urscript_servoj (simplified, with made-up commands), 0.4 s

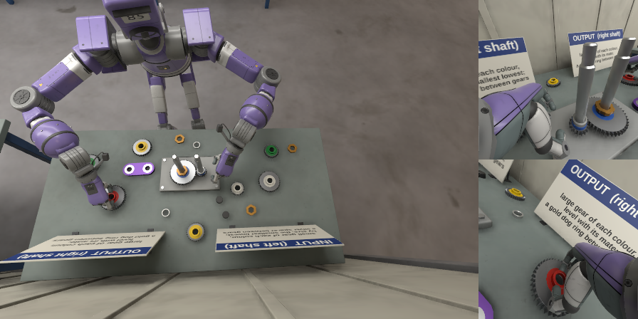R joints 111 60 -78 99 -117 59 -142, 614 -262 10, 0 3 -100, 99 11 0, 17, tips 17 24 107, 18 68 107, 6 44 66, -10 41 58. L joints 102 56 -60 98 88 -57 30, 589 151 71, -13 -47 -87, -96 28 0, 27, tips 16 -18 106, 16 -76 107, 6 -44 74, -10 -40 66. Torso joints 277. Base. Camera 874 152 944, -33 12 -93, 19 98 6
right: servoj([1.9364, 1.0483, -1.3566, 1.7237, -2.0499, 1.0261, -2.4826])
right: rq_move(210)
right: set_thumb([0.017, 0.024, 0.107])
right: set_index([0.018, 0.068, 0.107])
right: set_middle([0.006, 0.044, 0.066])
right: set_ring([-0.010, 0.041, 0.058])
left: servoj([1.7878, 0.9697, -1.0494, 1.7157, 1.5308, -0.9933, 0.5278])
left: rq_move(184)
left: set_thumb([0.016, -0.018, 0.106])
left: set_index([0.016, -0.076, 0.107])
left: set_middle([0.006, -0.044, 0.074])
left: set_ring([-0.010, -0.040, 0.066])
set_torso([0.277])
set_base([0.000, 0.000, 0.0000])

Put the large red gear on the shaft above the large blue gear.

right: servoj([1.9627, 1.0489, -1.3430, 1.7327, -2.0272, 1.0636, -2.4901])
right: rq_move(249)
right: set_thumb([0.019, 0.040, 0.101])
right: set_index([0.020, 0.052, 0.101])
right: set_middle([0.006, 0.045, 0.063])
right: set_ring([-0.010, 0.042, 0.056])
left: servoj([1.7874, 0.9724, -1.0486, 1.7191, 1.5311, -0.9927, 0.5287])
left: set_index([0.016, -0.075, 0.108])
left: set_ring([-0.010, -0.040, 0.065])
